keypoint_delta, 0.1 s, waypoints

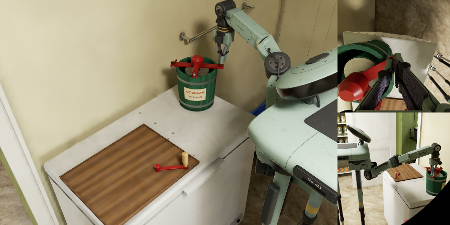R 218 814 1422, 0 100 1, 77 1 -63, 3. Base. Camera 1067, -3 62 78, 100 4 0

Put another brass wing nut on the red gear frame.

R501501497517500502489500495 B500500500
